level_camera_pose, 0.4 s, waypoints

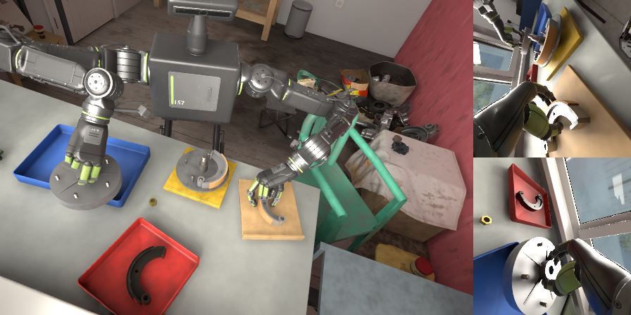R -279 604 416, -42 90 -9, 22 0 -98, 33, tips 15 22 125, 25 70 125, 7 71 125, -10 43 56, -22 41 51. L 201 704 433, -4 87 -50, 100 6 3, 43, tips 15 -18 124, 23 -76 125, 7 -76 125, -10 -40 65, -21 -40 59. Base. Camera 733, 13 76 64, 99 -16 0
R430651354458590491522500402033t500500500i500500500m500500500r500500500l500500500 L550676358496587450600506503043t500500500i500500500m500500500r500500500l500500500 B500500500

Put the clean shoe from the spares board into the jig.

R430651354458590490524501403019t502528492i497486496m499485495 L550676358496587450600506503037t500495500i500505500m500504500
